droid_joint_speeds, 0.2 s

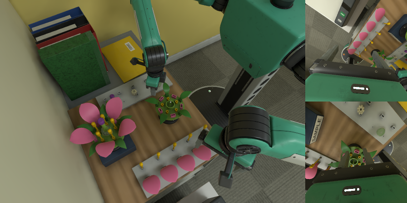R joints 107 27 -108 103 -77 76 117, 551 -73 977, -1 0 -100, -70 -72 0, 44. L joints 122 52 -104 97 -70 99 -112, 575 318 1158, 0 0 -100, 42 -91 0, 110. Torso joints 610. Base. Camera 799 349 1716, -24 -43 -87, -87 50 -1

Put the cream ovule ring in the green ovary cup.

[-0.04, 0.39, -0.17, -0.13, -0.14, -0.07, -0.10, 0.60, -0.01, 0.00, 0.00, 0.01, 0.00, -0.01, 0.00, 0.00, 0.005, 0.000, 0.000, 0.00]
